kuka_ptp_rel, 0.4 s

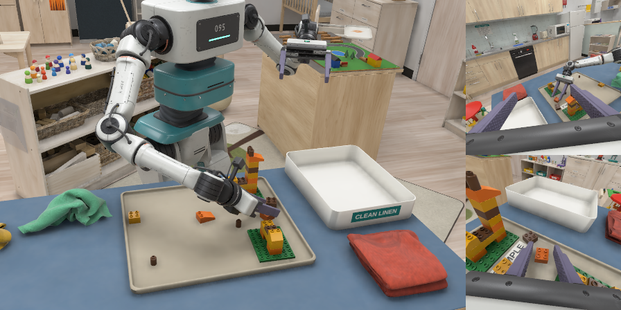R joints 31 44 -41 73 -70 63 -83, 514 -185 44, 17 80 -57, 98 -21 -1, 49. L joints 15 47 -2 140 -100 61 -9, 417 96 349, 49 -80 -34, -85 -52 -1, 128. Torso joints 383. Base. Camera 1082 -1072 783, -55 69 -48, 77 64 4

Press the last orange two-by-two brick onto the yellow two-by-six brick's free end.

R: PTP_REL {A1 -0.19, A2 -0.45, A3 -0.01, A4 -1.04, A5 0.13, A6 0.04, A7 -1.03}
